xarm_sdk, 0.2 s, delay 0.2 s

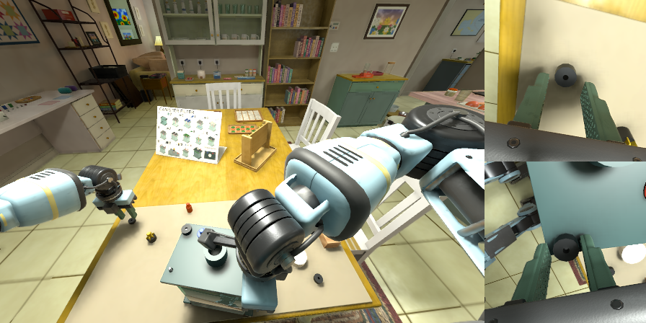R 272 -42 226, 0 0 -100, 99 -15 0, 32. L 576 408 57, 0 0 -100, 0 -100 0, 35. Base. Camera 172 -8 618, 78 -7 -62, -9 -100 0
right.set_servo_cartesian([272.1, -41.9, 226.3, -179.8, -0.2, 81.4])
right.set_gripper_position(250)
left.set_servo_cartesian([575.8, 408.4, 56.5, -179.8, -0.3, -0.2])
left.set_gripper_position(270)
base.move(0.0, 0.0, 0.0)

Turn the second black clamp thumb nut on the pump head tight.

right.set_servo_cartesian([272.7, -42.0, 226.2, -179.8, -0.2, 69.2])
right.set_gripper_position(173)
left.set_servo_cartesian([575.9, 408.4, 56.8, -179.8, -0.3, -0.2])
base.move(-0.1, -0.1, 0.0)
